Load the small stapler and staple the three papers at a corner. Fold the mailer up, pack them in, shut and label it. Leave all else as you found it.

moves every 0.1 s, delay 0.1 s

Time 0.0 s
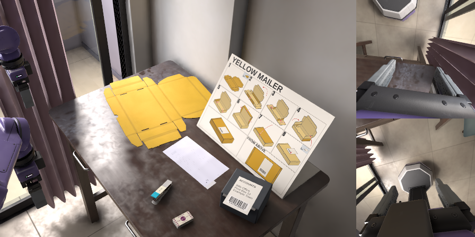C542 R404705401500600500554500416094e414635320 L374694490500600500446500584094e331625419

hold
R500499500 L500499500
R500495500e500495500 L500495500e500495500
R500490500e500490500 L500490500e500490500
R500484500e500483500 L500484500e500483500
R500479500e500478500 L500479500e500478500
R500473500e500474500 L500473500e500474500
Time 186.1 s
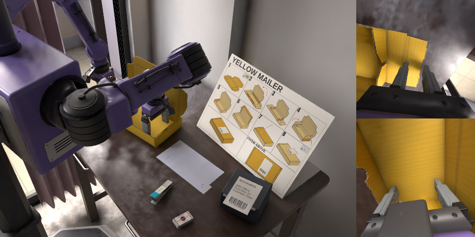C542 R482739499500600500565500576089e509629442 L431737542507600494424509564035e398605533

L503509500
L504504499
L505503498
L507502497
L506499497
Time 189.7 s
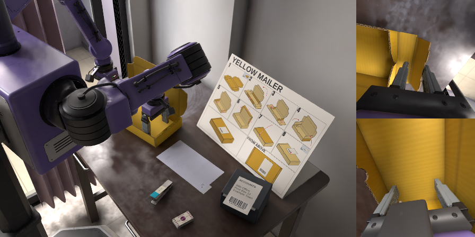C542 R482739499500600500565500576089e509629442 L435733538506600495424508565036e401601529

L506506497499500500486
L501506502
L498505504
L498503504
L499502503
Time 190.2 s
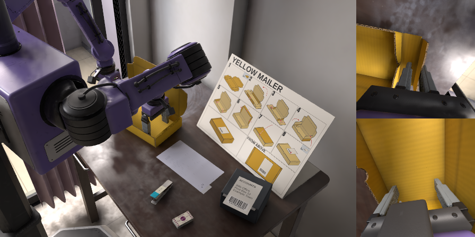C542 R482739499500600500565500576089e509629442 L437734537506600494424508565022e402602528

hold
L501502501500500500478
hold
hold
hold
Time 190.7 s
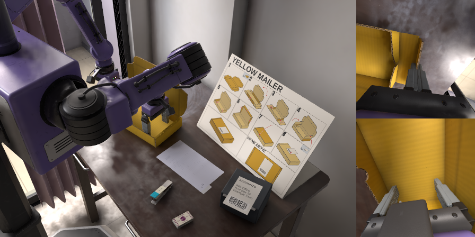C542 R482739499500600500565500576089e509629442 L436734538506600495424508565002e402602529

L503500500
L504492499
L505484498
L508478495
L512478493e493483495
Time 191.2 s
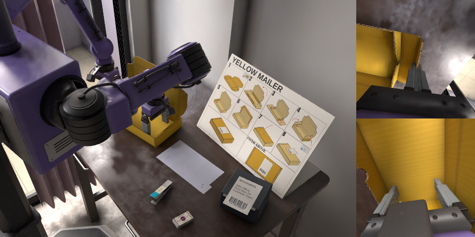C542 R482739499500600500565500576089e509629442 L437730537506600495424508565002e401599527

L515480490e497486493
L517483488e501488491
L519487486e506491489
L520491486e508494489
L515494489e506497493
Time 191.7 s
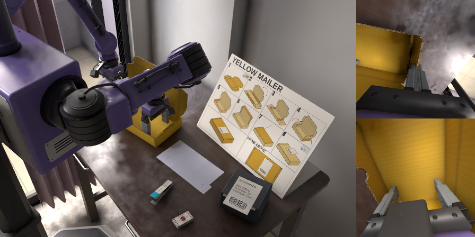C542 R482739499500600500565500576089e509629442 L443723532506600495424508565002e403594523

Le503498496
hold
hold
hold
L500500502499500499528
L498499504
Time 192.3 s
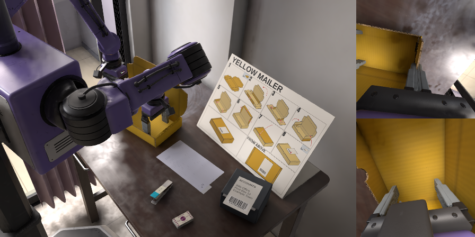C542 R482739499500600500565500576089e509629442 L445723530506600495424508565002e404594522

L492489510
L483481517
L471480528497500498500
L460488535495500495513
L457505537490501490500
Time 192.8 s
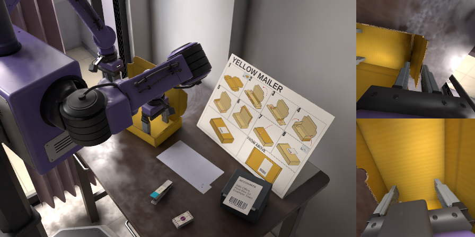C542 R482739499500600500565500576089e509629442 L440717534507600494424509565030e397590525

L462522533488500486500
L479541519488500486500
L497551503490500488500
L512539490489500488500
L520519485488500486500
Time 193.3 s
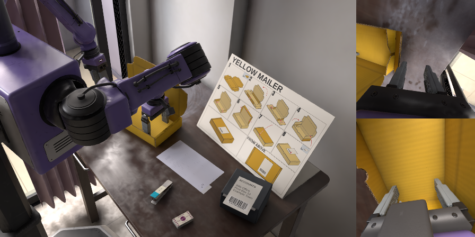C542 R482739499500600500565500576089e509629442 L427726545524595479428532562043e371604542

L522500484488499485500
L521491485489499486500
L521490485491499490500
L522492485494500493500
L522495485
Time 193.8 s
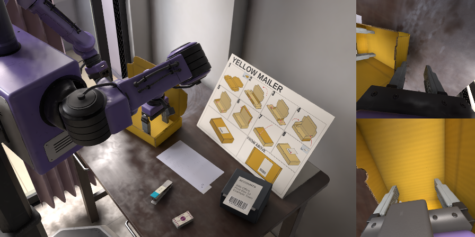C542 R482739499500600500565500576089e509629442 L435729538540585465436553555043e361618547

L520498485498500498500
L518500487
L515503489
L511505492
L508506495500500500500
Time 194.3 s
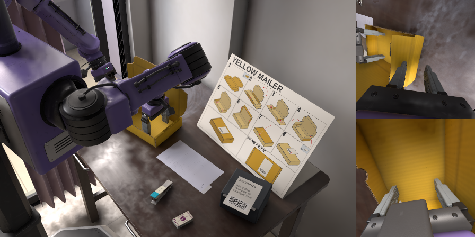C542 R482739499500600500565500576089e509629442 L443728532543582463437557553042e365620547

L504507498502500502500
L502507500504501505500
L501509501506501508500
L500510501508501511500
L499511502511500514500
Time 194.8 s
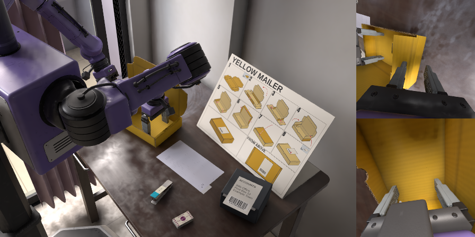C542 R482739499500600500565500576089e508629442 L444729531539585466435552556044e372616545

L498510503514500517500
L497509503515500520500
L497506504515501519500
L498504503512500515500
hold
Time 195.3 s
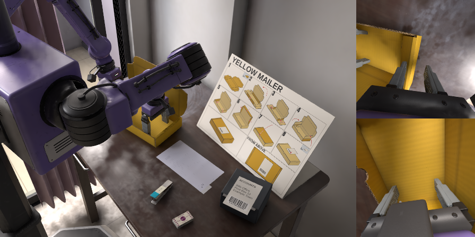C542 R482739499500600500565500576089e508629442 L443731531519597483427526563043e396603533

hold
hold
hold
L499502502496501497500
L500499501492501492500
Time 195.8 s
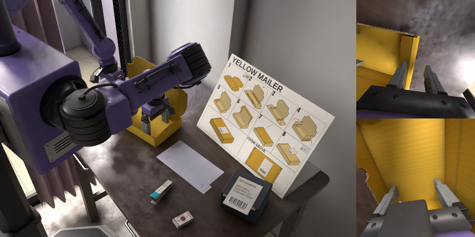C542 R482739499500600500565500576089e508629442 L443730531516598487425520563043e398602532

L503497499488500487500
L506496496486500485500
L510497493486500484500
L512499493487500484500
L509500496491500489500
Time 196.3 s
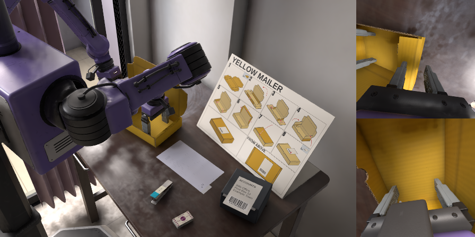C542 R482739499500600500565500576089e509629442 L445729530531591472431542559043e381609542

L505501499
L503501501498500498500
hold
hold
hold
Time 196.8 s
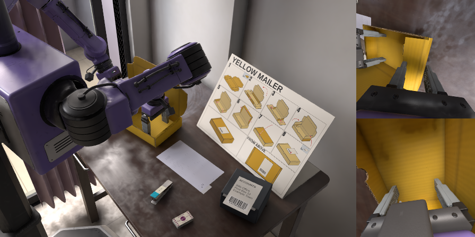C542 R482739499500600500565500576089e509629442 L447728528540585465436553555043e373616545

hold
hold
L501502501
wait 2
L501502500502500502500
L502501500503500504495
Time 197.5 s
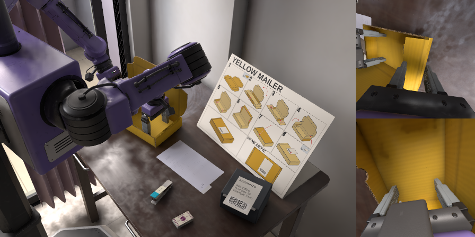C542 R482739499500600500565500576089e509629442 L447729528540585465436553555043e373617545

L503503498501500502500
L504506498499500499497
L504508499500500501500
L503509500504500506497
L502508500509500511500
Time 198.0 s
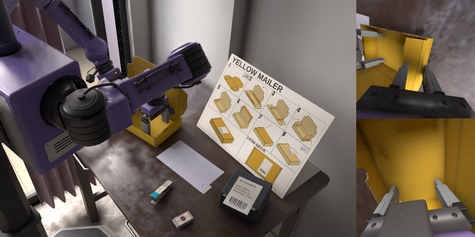C542 R482739499500600500565500576089e509629442 L448730527537587468434549557033e378615544

L502508500512500514493
L500509502513500516500
R500510499 L499509502513500516497
R500506500 L499510503513500517500
R499501501 L499509503513500516496
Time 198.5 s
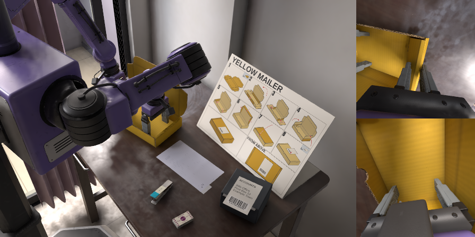C542 R482739499500600500565500576089e508629442 L447732528520596483427526563024e395606535

R499500501 L499507503513500515500e546493457
L500505503511500512490e535497464
L499503502504500505490
L500502502498500497491
L499502502492500490492
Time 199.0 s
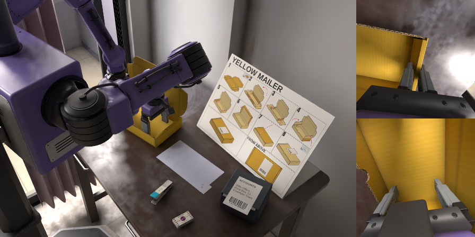C542 R481739499500600500565500576090e508629442 L447734528505600495424507565016e411603521

L499503502489500488492
L499503502491500490493
L499503501495500494494
R501501500 L499503501498500498494
L499503501500500500494
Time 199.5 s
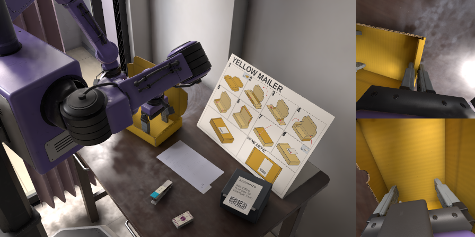C542 R481739499500600500565500576090e508628442 L447733529517598485426522563013e400605531

hold
hold
L499503501499500499500
hold
hold
hold
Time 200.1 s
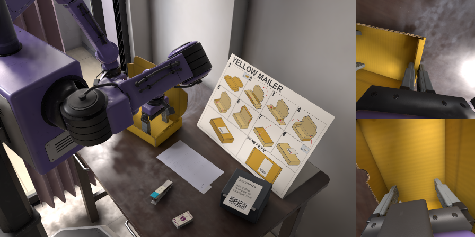C542 R481739499500600500565500576090e508628442 L447733529516598486426522564012e400605531

hold
Le490506509
Le484510514
Le479514518
Le478515518
Le475517519
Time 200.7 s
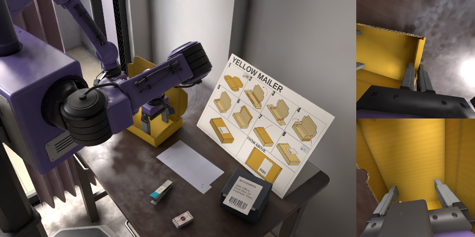C542 R481739499500600500565500576090e508628442 L447733529516598486426521564012e397606533

Le474519519
L499504500501500502500e487514511
L499504500506500507500e510503496
L499506501510500512500
L499507501513500515500
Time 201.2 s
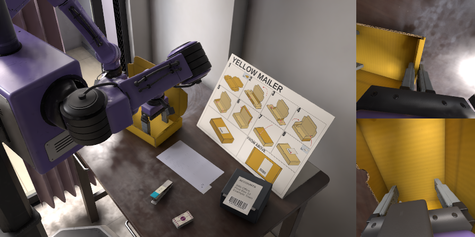C542 R481739499500600500565500576090e508629442 L447734529511599491425514564012e394610536

L498508502514500517500
L498509502514500517500
L497509502513500516500
L497509503513500516500
L497509502511500513500
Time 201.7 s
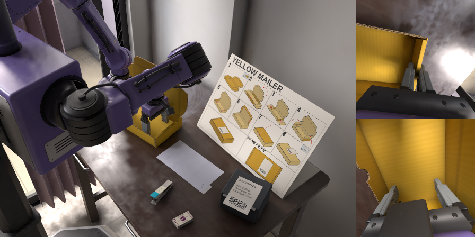C542 R481739499500600500565500576090e508629442 L447734529493600506424491565014e407607527

hold
hold
hold
hold
hold
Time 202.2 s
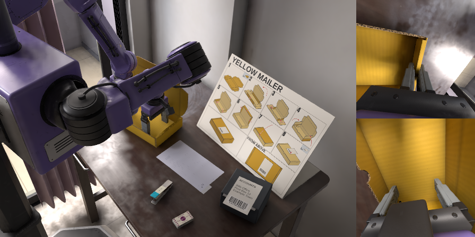C542 R481739499500600500565500576090e508629442 L446734529485598513425480564012e413608521

L499510500498500498506
L500512500494500494500
L500513499492500491500
L500513499490500489500
L500511499490500489500
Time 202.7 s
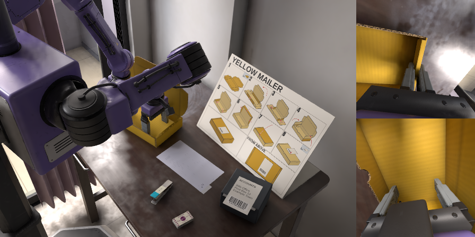C542 R481739499500600500565500576090e508629442 L446735529494600505424492565011e408608526

L500510499491500490506
L500510500493500493500
hold
hold
L500510500498500499500
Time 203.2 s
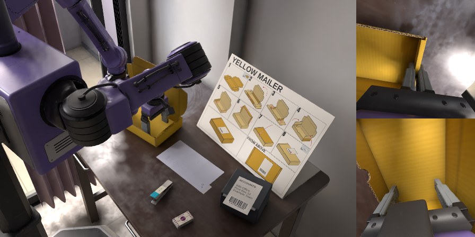C542 R481739499500600500565500576090e508628442 L447735529503600498424504565010e402608531

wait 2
L500510500498500499490
L500510500499500500500
L499510500502500504500e509507496
L499510500506500508500
L499510501509500512500
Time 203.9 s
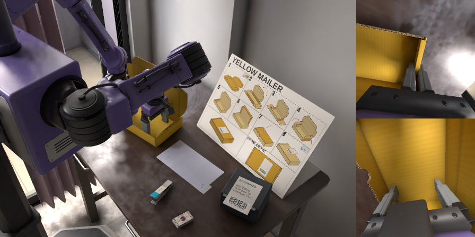C542 R481739499500600500565500576090e508629442 L447735529501600500424501565009e404608529

L499509501510501513500
L499509501511501514500
L499509501511501515500
L499506500509500512500
L499504500
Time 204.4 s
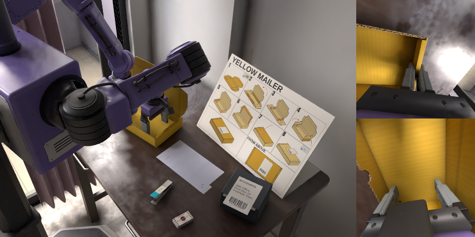C542 R481739499500600500565500576090e508629442 L446735529486598512425482564013e413608521

hold
L499503501502501503517
hold
hold
L499500500502500502500
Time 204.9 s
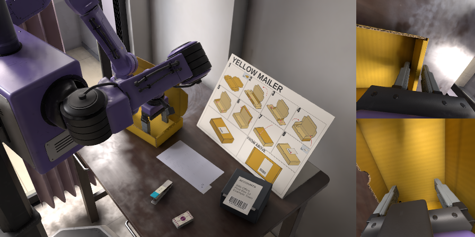C542 R482739499500600500565500576090e508628442 L446736529483597514426478564030e415609519

hold
hold
hold
hold
hold
hold
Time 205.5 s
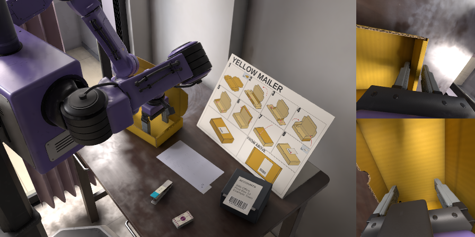C542 R482739499500600500565500576090e508628442 L446736529481597516426476563030e415609519

L500499499
L499499499
hold
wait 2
L501491500495500495500
L501481499491500490500
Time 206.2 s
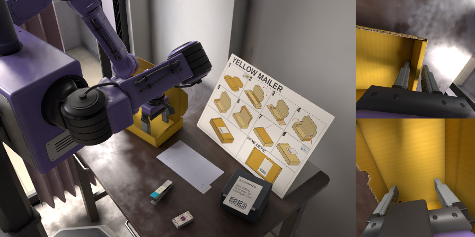C542 R482739499500600500565500576090e508628442 L446735529482597516426476563030e415609518

L502472499487500486500e457477531
L501472499487500485500e453480531
L501479499491500489500e464488523
L501489500495500494500e480495512
Le493500505
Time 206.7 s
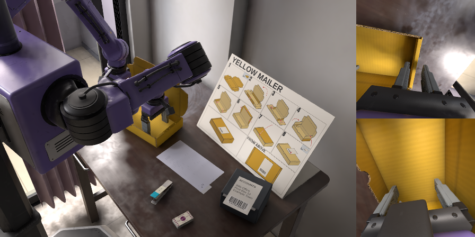C542 R481739499500600500565500576090e508628442 L446725529499600500424499565030e400601529

L501500499
hold
L499500500500500500470
hold
L500500500
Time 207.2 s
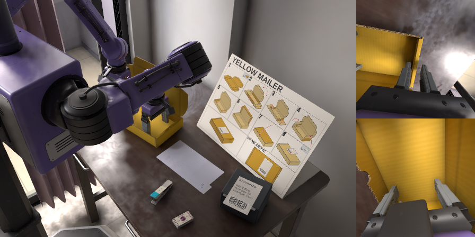C542 R482739499500600500565500576090e508628442 L446725529500600500424500565000e399601530

hold
L500501500
L500503500
L500506500
L500509500
L500512500
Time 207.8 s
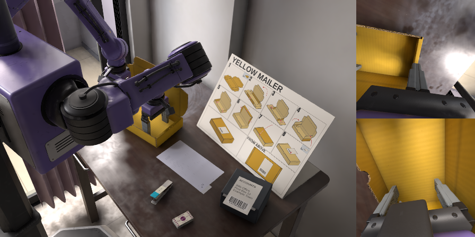C542 R482739499500600500565500576090e508628442 L446726528499600500424500565000e400602530

L500513500
L500512499
hold
L499511500
hold
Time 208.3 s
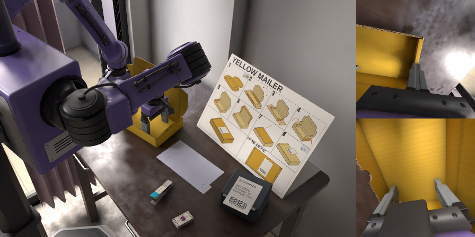C542 R481739499500600500565500576090e508628442 L447728528500600500424500565000e401603529

hold
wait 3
R502500502
hold
hold
hold
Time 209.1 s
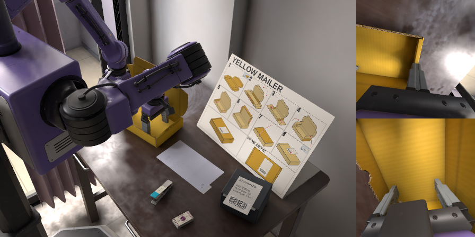C542 R481739499500600500565500576090e508629442 L447728528500600500424500565000e401603529

R500474494 L495492495499503500500
R499449485e512459480 L490474490499509500500
R496433472500501500500e516446469 L486463487500522500500e474470501
R494436459500502500500e516449462 L484459487500534500510e467474505
R509455449500503500500e519461453 L483464492500543500507e462484511
